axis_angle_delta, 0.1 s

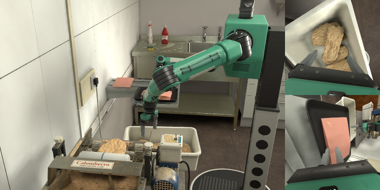R 593 -210 925, -12 73 -67, -12 66 74, 20. L 517 256 825, 1 0 -100, -36 -93 -1, 100. Base. Camera 79 1673 1680, 29 -87 -39, -95 -31 -1

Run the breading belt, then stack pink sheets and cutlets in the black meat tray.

right position: 0.0 0.0 0.0
left position: -0.1 -0.1 -2.8; rotation: -0.01 0.04 1.00 1.3
base: 0.0 0.0 0.0
